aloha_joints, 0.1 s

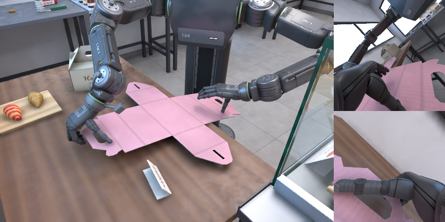R joints 98 18 -125 59 65 -60 93, 720 -215 26, 11 -8 -99, 79 -59 14, 35, tips 89 -14 59, 17 33 96, 4 35 94, -9 34 91, -19 36 83. L joints 68 67 -91 116 145 -39 -86, 387 108 16, -2 -50 -86, 3 86 -50, 81, tips 13 10 103, 18 -89 104, 3 -90 105, -11 -90 102, -24 -88 86. Torso joints 601. Base. Camera 1151 193 539, -76 -26 -60, -31 95 -1
[1.195, 1.164, -1.595, 2.021, 2.530, -0.677, -1.501, 1.00, 0.013, 0.010, 0.103, 0.018, -0.089, 0.104, 0.003, -0.090, 0.105, -0.011, -0.090, 0.102, -0.024, -0.088, 0.086, 1.717, 0.312, -2.177, 1.021, 1.138, -1.054, 1.622, 0.44, 0.089, -0.014, 0.059, 0.017, 0.033, 0.096, 0.004, 0.035, 0.094, -0.009, 0.034, 0.091, -0.019, 0.036, 0.083, 0.601, 0.000, 0.000, 0.000]

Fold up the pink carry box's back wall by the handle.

[1.238, 1.169, -1.625, 2.031, 2.539, -0.675, -1.490, 1.00, 0.013, 0.011, 0.103, 0.018, -0.089, 0.104, 0.003, -0.090, 0.105, -0.011, -0.090, 0.102, -0.024, -0.088, 0.086, 1.722, 0.340, -2.140, 1.130, 1.077, -1.121, 1.691, 0.44, 0.089, -0.015, 0.058, 0.017, 0.034, 0.096, 0.004, 0.035, 0.095, -0.009, 0.034, 0.091, -0.019, 0.037, 0.084, 0.601, 0.000, 0.000, 0.000]
